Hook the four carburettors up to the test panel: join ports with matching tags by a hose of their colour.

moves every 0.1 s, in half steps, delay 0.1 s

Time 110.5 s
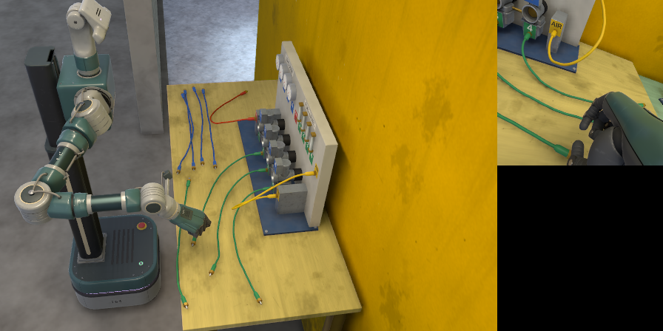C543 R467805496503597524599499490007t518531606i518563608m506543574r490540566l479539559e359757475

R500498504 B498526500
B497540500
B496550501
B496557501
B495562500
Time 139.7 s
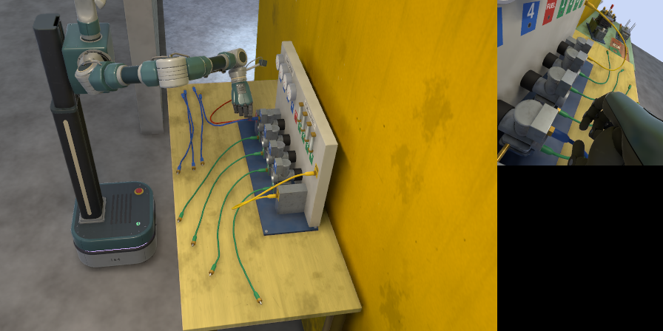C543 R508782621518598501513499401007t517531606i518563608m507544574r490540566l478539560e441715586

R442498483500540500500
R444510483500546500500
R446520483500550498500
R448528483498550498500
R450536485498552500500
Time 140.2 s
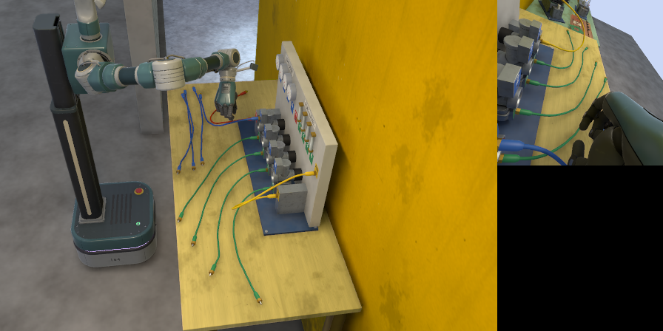C543 R493782616519598495475500403007t517531606i518563608m507544574r490540566l478539560e440716581

R452542485498554500500e506522496
R454542485498554498500
R452542485498552498500
R452542485498552498500
R454542485498554498500
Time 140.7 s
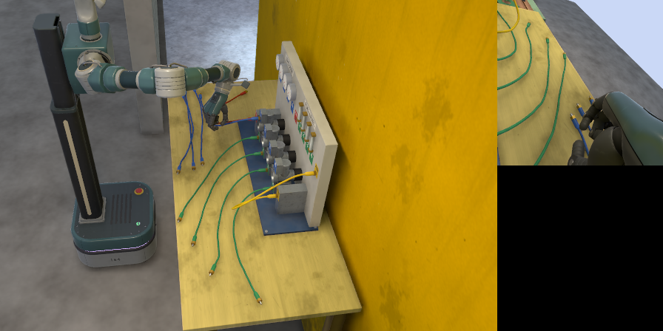C543 R480793611516598485432500427007t517531606i518563608m507544574r490540566l478539560e441722579

R454542485498554498500
R454544485498552500500
R458540485500548500500
R464534487500544500500
R472524491498532500500
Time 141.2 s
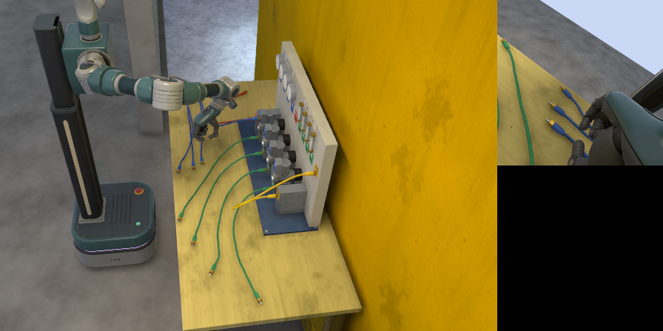C543 R468805606508597478406500467007t517531606i518563608m507544574r490540566l478539560e439729572

R482514496498520500500
R490506500
hold
R498498502500500500500
R498498502
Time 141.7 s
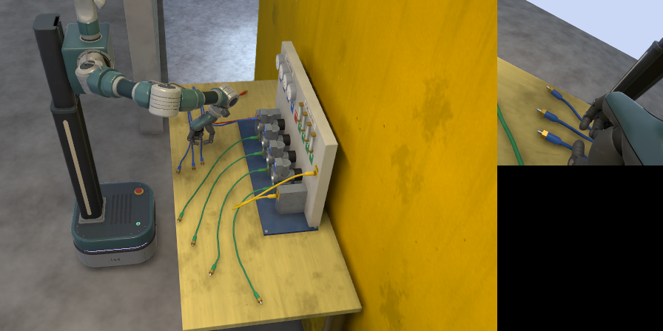C543 R464809605504597476401500484007t517531606i518563608m507544574r490540566l478539560e437732569

R498500500t500498500i499502499e500494502
R498506492500498498500
R500514484500496498500i500502500
R502530474500494500500
R503540468500492500500
R500542474500494498500
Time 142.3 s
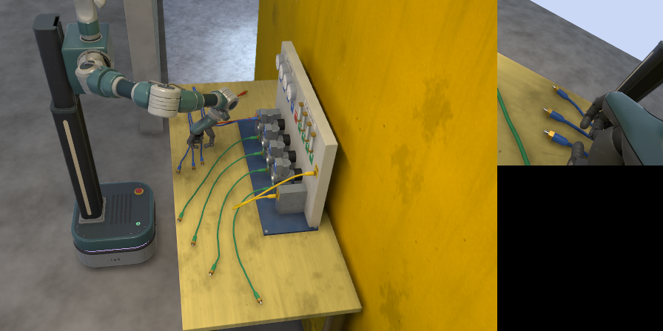C543 R465813601505597476402501481010t517529606i518565608m507544574r490540566l478539560e437732568

R500538484
R500534492
R500526498
R498520502
R498512502
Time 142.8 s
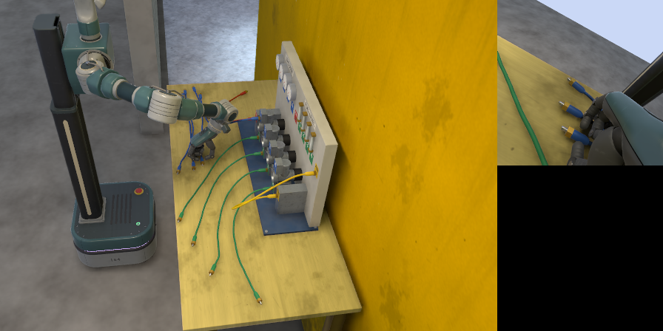C543 R465823596506597476402501479010t517529606i518565608m507544574r490540566l478539560e437737567

R498506502
hold
hold
Rt500502501i500498500
Rt500505501i500495500
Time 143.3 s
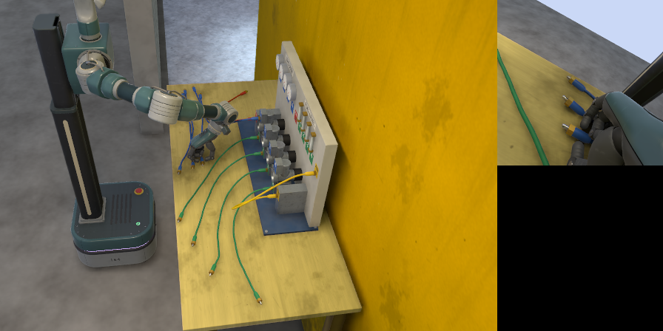C543 R465825597506597476402501479010t517529606i518565608m507544574r490540566l478539560e437738568

Rt500504500
Rt500503500i500495500
Ri500495500
Rt500501500i501495500
Rt500502500i500499500
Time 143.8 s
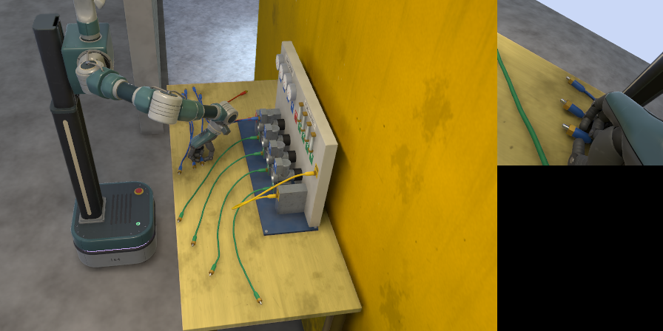C543 R465824596506597476402501479003t517534607i518562608m507544574r490540566l478539560e437738568

Ri500500499
Rt501505497i501492496m500500499r500500499l501500499
Rt502512492i503484491m500500497r500500497l501500497
Rt503519487i505478486
Ri504480487m500500497r500500497l501500497
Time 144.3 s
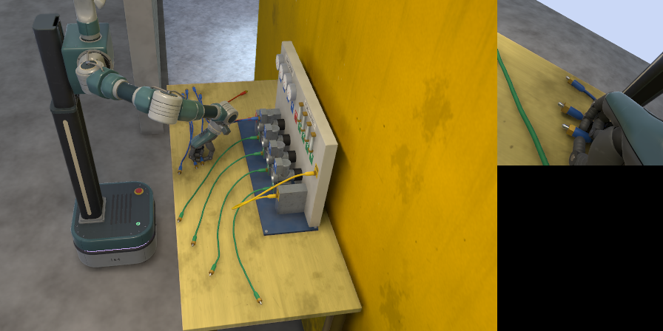C543 R465824597506597476402501479000t518537605i519559607m507544573r490540565l479539558e437738568

Rm500500497r500500497
R498504502m500500497l500500498
Rt502519488m500500497r500500497l500500498
hold
Ri504480487m500500497r500501497l500501498
hold
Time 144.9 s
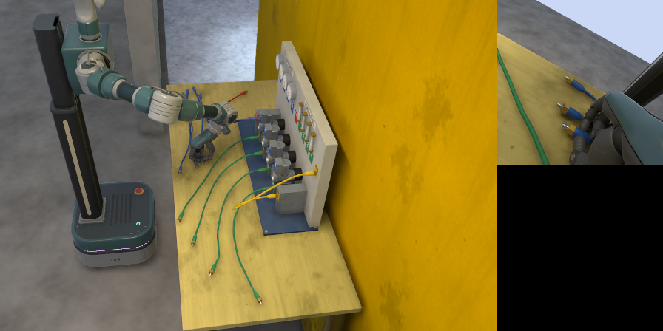C543 R465824596506597476402501478000t518537605i519558607m507544567r490540559l479539554e437738568

Rm500500497r500501498l500501498
hold
R498502502
R498496502t503519487m500501499r500501499l500501499
R498486502
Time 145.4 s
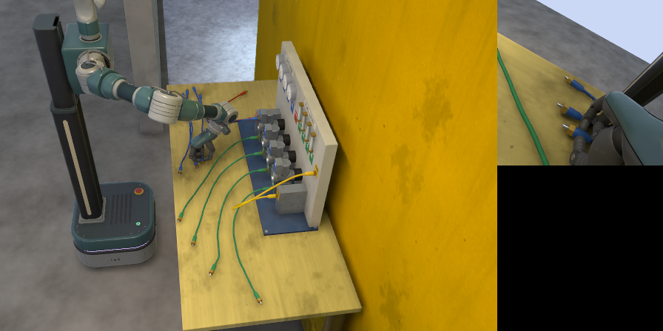C543 R465824597506597476402501479000t518537606i519558607m507544564r490541557l478541552e437738568

R498470502
R500456502500498500500i504479486r499502499
R504450502500492500500
R510452500498484500500
R520460500498474498500e504472512
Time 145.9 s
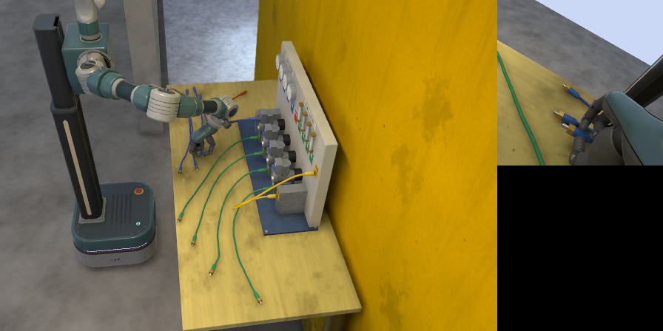C543 R466816597507597477403501476000t518537606i519558608m507545563r490543556l478542551e436734566

R526468502498466498500e508474518
R532472503498460500500e508484516
R534476501498456500500e506490512
R536478499498456498500e504484512
R534476499496456498500
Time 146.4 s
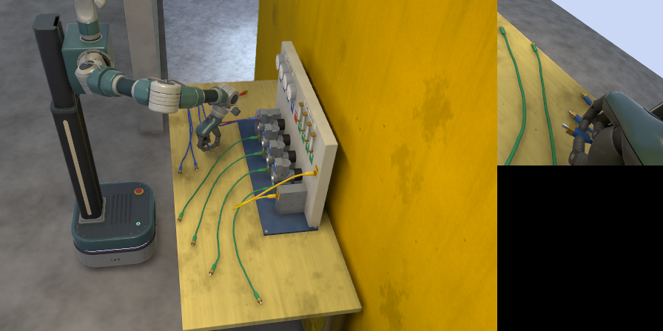C543 R474808597515597479416501446000t518537606i519558608m507545563r489543556l478542551e437729570

R536476501496456498500
R536476501498454498500
R534478499500454498500
R534476499500456496500
R536476501498456496500
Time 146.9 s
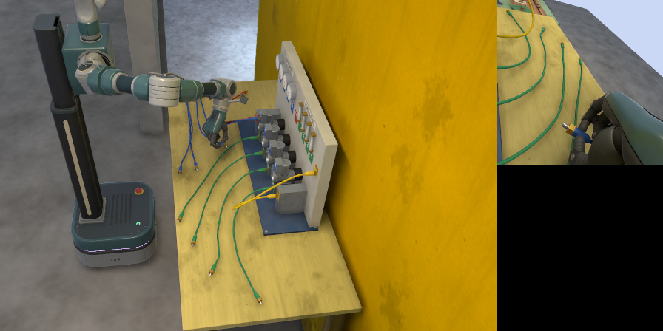C543 R485801596524596485445500416000t518537606i519558608m507545563r489543556l478542551e436724571

R536476501498456498500
R536478499498456498500
R536476499500456496500
R536476499500456496500
R538478501500458498500e484510474
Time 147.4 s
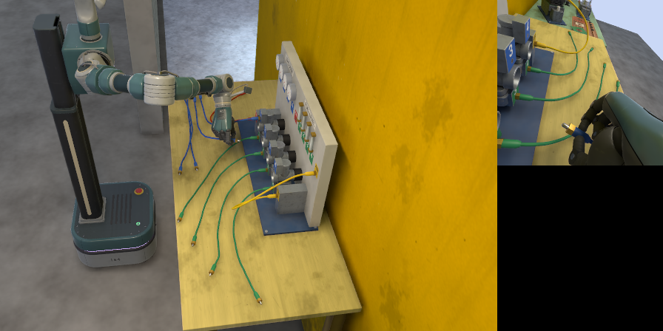C543 R495795596530595495484500401000t518537606i519558608m507545563r489543556l478542551e433720567

R540480503500464500500e490510482
R542484503500472500500e498506494
R540486505498480500500e506512502
R534492505498490502500e510518506
R524496504500496502500e510514508
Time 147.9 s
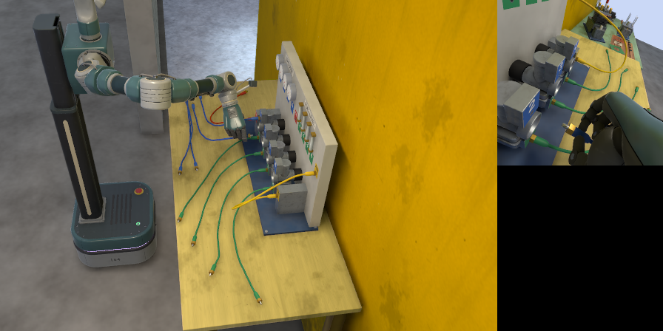C543 R507790596530595504514500401000t518537606i519558608m507545563r489543556l478542551e431722564

R514498504
R504498504
hold
hold
hold
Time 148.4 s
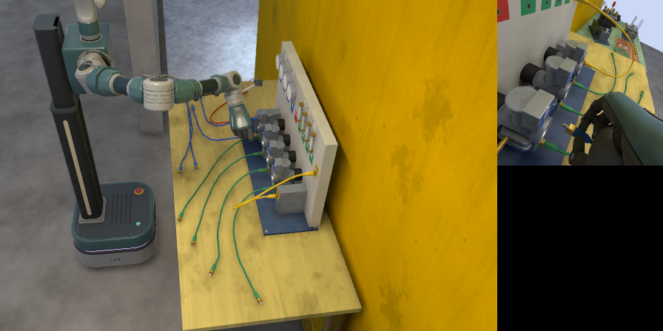C543 R511790597529596504516500401000t518537606i519558608m507545563r489543556l478542551e433724566

R504496502498496508500
R512494504496494516500
R520494506496492518500
R522494506498494518500
R520496504498496512500
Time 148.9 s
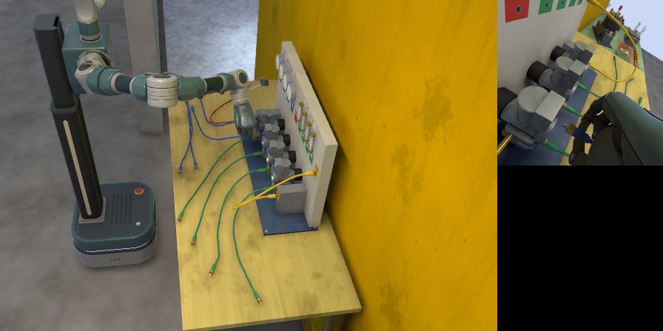C543 R514790598518598503521500402000t518537606i519558608m507545563r489543556l478542551e436723570

R516498504
R514498504
R512498506500502498500
R512498508
R510500506500502500500
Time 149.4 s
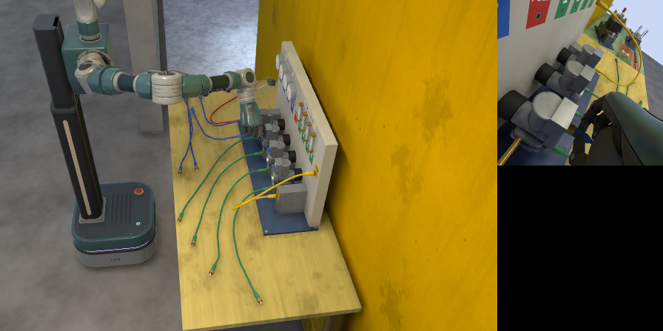C543 R518789598514599503521500402000t518537606i519558608m507545563r489543556l478542551e439724574

hold
R506498504
hold
hold
R502498504
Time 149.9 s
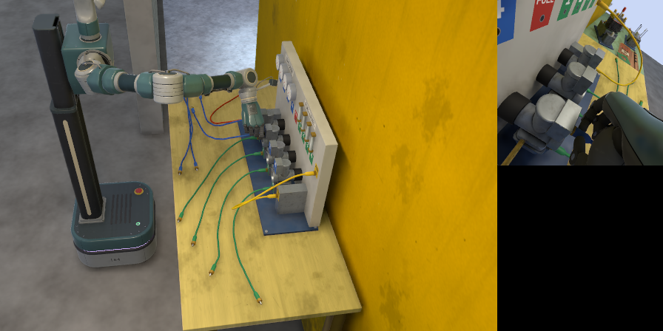C543 R519789599514599503520500402000t518537606i519558608m507545563r489543556l478542551e440724576

R502498504
R498498502
R496498502500498500500
R496498500
R496498502
